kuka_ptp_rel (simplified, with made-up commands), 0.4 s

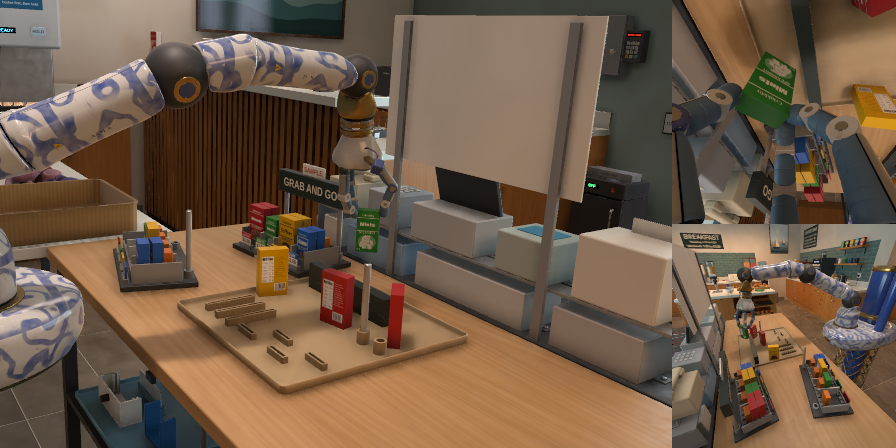R joints 17 57 27 41 -17 75 -136, 720 -53 189, 17 11 -98, -72 70 -5, 27, tips 0 -47 147, 7 6 147, -7 5 148. Torso joints 536. Base. Camera -60 -1055 491, 57 78 -25, 81 -58 5

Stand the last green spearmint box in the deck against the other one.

PTP_REL {A1 -8.99, A2 -6.38, A3 -2.37, A4 6.70, A5 0.48, A6 -2.06, A7 20.72}
GRIP(12.2)
